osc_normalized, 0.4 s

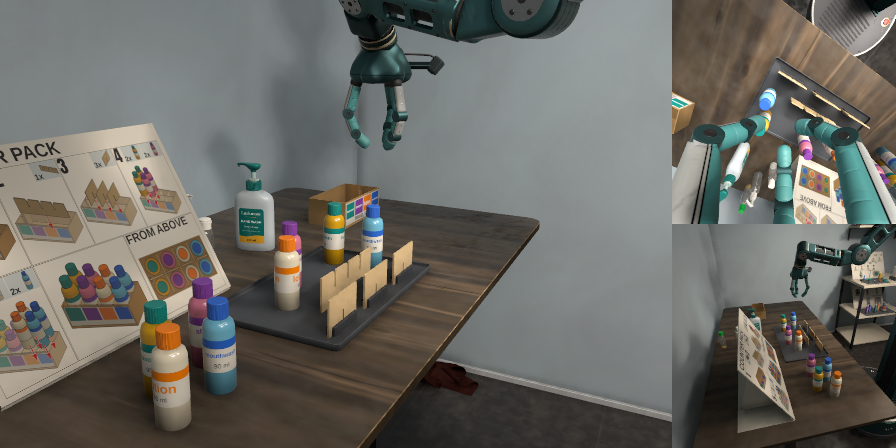R 581 -64 243, -1 -1 -100, -19 98 0, 37, tips 0 -34 153, 20 12 153, -20 12 153. Base. Camera -21 826 398, 59 -76 -27, -79 -62 1

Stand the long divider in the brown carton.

[-0.087, 0.516, 0.038, 0.000, 0.002, 0.667, 0.74, 0.000, 0.032, -0.004, -0.026, -0.021, -0.010, 0.027, -0.021, -0.010, 0.000, 0.000, 0.000]
